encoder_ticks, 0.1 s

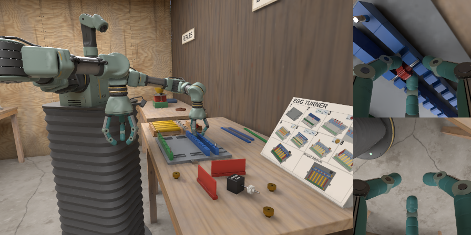R joints 110 67 -106 136 -116 104 -81, 340 -297 164, 0 0 -100, 43 -90 0, 37, tips 0 -26 146, 23 13 147, -23 13 147. L joints 74 43 -82 102 -137 108 41, 492 229 43, 0 1 -100, 95 32 0, 28, tips 0 26 147, 20 -13 148, -14 -8 147. Torso joints 409. Base. Camera 728 -919 387, -29 93 -21, 96 29 -2
3294,2807,842,3592,726,3234,1131,37,0,-26,146,23,13,147,-23,13,147,2888,2542,1112,3203,488,3279,2519,28,0,26,147,20,-13,148,-14,-8,147,409,0,0,2048

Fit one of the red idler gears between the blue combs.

3294,2807,842,3592,726,3234,1131,36,0,-26,146,22,13,147,-23,13,147,2887,2542,1112,3203,488,3279,2519,27,0,26,147,14,-12,146,-19,-12,146,409,0,0,2048
